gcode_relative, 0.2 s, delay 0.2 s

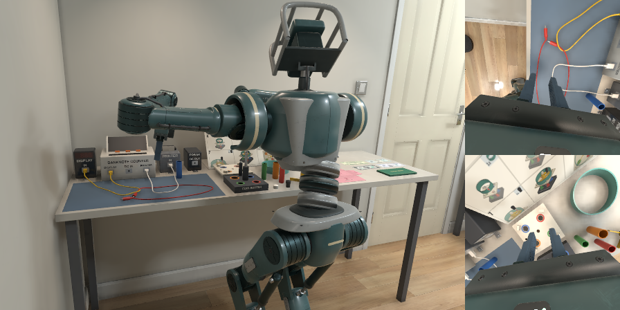R 484 -18 184, 23 -13 -96, -49 -87 0, 28. L 316 418 167, 6 17 -98, 96 -29 1, 27. Base. Camera -802 687 460, 86 -45 -24, -45 -89 3

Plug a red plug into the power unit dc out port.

M100 (base) 6.3 -24.2 -2.6
